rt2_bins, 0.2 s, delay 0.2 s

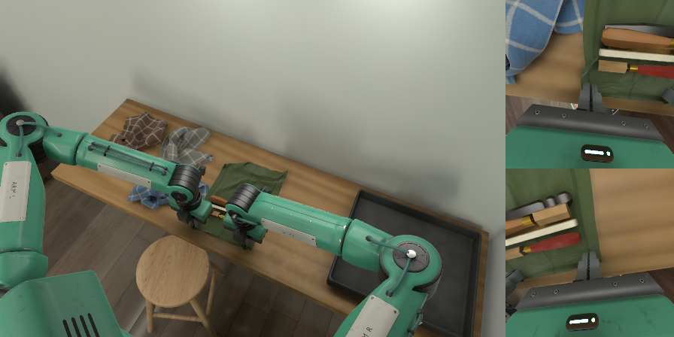R 504 10 15, 1 -1 -100, 1 -100 1, 2. L 489 169 15, 0 -1 -100, 0 -100 1, 3. Base. Camera 133 -191 927, 53 26 -80, 44 -90 0

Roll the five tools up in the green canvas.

0 130 129 139 128 128 128 248 130 129 140 128 128 128 247 128 128 128
